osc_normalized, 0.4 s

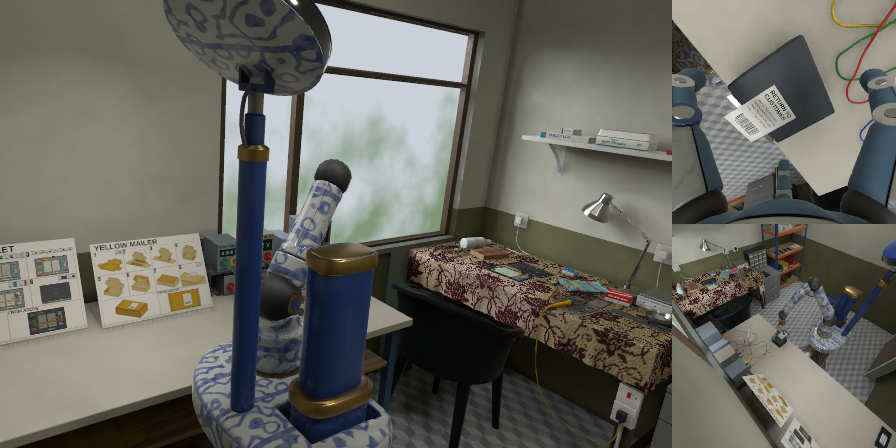R 366 -283 110, 13 2 -99, 52 -85 5, 142, tips 0 -92 140, 79 45 141, -79 46 140. Base. Camera -874 604 818, 75 -61 -26, -61 -79 9

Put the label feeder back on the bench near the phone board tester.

[0.014, 0.003, -0.189, -0.012, 0.002, 0.007, -1.00, 0.000, 0.022, 0.017, -0.025, -0.013, 0.018, 0.017, -0.009, 0.015, 0.000, 0.000, 0.000]
